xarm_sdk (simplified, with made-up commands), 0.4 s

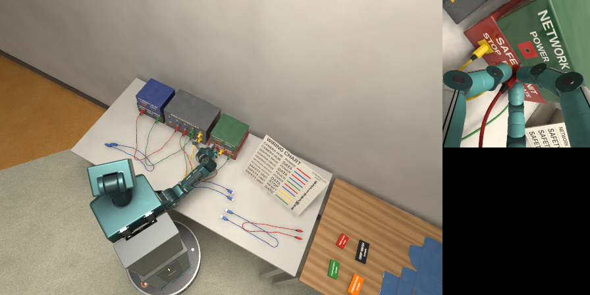R 242 -547 940, 37 -74 -57, -64 -64 41, 10, tips 0 -15 153, 8 5 150, -13 8 152. Base. Camera -364 -35 2449, 34 -33 -88, -58 -81 8
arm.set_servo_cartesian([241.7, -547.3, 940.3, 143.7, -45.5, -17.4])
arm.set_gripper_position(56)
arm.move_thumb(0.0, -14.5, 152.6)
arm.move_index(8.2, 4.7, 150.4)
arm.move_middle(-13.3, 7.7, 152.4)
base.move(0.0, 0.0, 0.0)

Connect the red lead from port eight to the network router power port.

arm.set_servo_cartesian([247.3, -559.0, 931.4, 143.7, -45.5, -17.5])
arm.set_gripper_position(0)
arm.move_thumb(0.0, -10.0, 150.6)
arm.move_index(7.2, 3.7, 149.4)
arm.move_middle(-8.7, 5.1, 150.4)
